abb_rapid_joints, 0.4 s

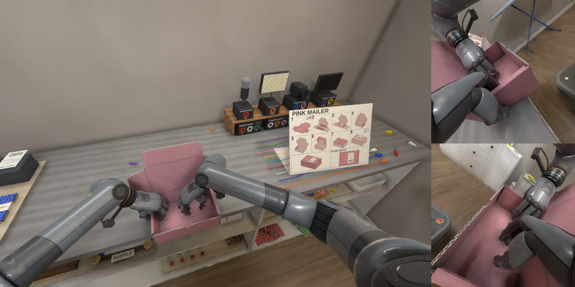R joints 32 34 -47 95 66 -68 -41, 516 -55 821, -1 -10 -99, 6 99 -10, 33, tips 16 22 124, 26 72 124, 6 72 124, -15 72 121. L joints 33 42 -47 93 81 -62 -53, 522 92 821, 1 0 -100, 1 100 0, 12, tips 17 -34 122, 25 -62 123, 6 -62 123, -14 -64 120. Torso joints 711. Base. Camera 130 -23 1475, 73 -22 -65, -29 -96 0
T_ROB_R: MoveAbsJ [31.8,33.7,-46.6,94.7,66.0,-67.6,-40.8], vmax, fine, tool0;
T_ROB_R: g_MoveTo 33.3;
T_ROB_R: Set_thumb [16.5,21.9,123.6];
T_ROB_R: Set_index [25.8,71.7,124.0];
T_ROB_R: Set_middle [5.6,71.7,124.2];
T_ROB_R: Set_ring [-14.8,71.8,120.9];
T_ROB_L: MoveAbsJ [33.2,41.7,-47.5,93.4,81.2,-61.9,-53.2], vmax, fine, tool0;
T_ROB_L: g_MoveTo 11.7;
T_ROB_L: Set_thumb [16.6,-33.8,122.2];
T_ROB_L: Set_index [24.9,-61.7,123.5];
T_ROB_L: Set_middle [5.6,-62.4,123.2];
T_ROB_L: Set_ring [-14.1,-64.3,120.1];
Set_torso [711.2];
Set_base [0.0,0.0,0.0];

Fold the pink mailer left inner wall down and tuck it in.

T_ROB_R: MoveAbsJ [31.7,33.6,-47.3,94.0,65.6,-67.7,-41.0], vmax, fine, tool0;
T_ROB_R: g_MoveTo 36.1;
T_ROB_R: Set_thumb [16.6,21.7,123.6];
T_ROB_R: Set_index [25.8,77.0,126.1];
T_ROB_R: Set_middle [5.6,71.7,125.1];
T_ROB_R: Set_ring [-15.2,71.9,120.9];
T_ROB_L: MoveAbsJ [30.5,41.6,-42.9,91.2,89.3,-61.2,-61.7], vmax, fine, tool0;
T_ROB_L: g_MoveTo 0.0;
T_ROB_L: Set_thumb [20.4,-61.6,111.3];
T_ROB_L: Set_index [23.7,-45.8,118.3];
T_ROB_L: Set_middle [5.6,-53.8,121.1];
T_ROB_L: Set_ring [-14.1,-61.9,120.0];
